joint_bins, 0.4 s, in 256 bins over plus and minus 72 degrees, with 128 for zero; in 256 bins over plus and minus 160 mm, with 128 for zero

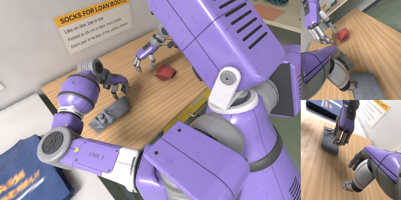R joints 88 42 -41 97 79 -82 -18, 556 -144 947, 0 0 -100, 51 86 0, 42, tips 15 18 124, 21 75 125, 4 75 125, -12 76 122. L joints 107 33 -73 88 96 -71 -36, 535 39 907, 0 7 -100, -7 100 7, 38, tips 15 -20 124, 21 -73 125, 4 -74 125, -12 -74 122. Torso joints 371. Base. Camera 45 300 1477, 49 -44 -75, -70 -71 -3

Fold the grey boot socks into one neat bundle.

128 128 128 128 128 128 128 112 128 128 128 128 128 128 128 128 128 128 128 128 127 127 127 127 127 129 128 102 128 128 128 128 128 128 128 128 128 128 128 128 128 128 128 128
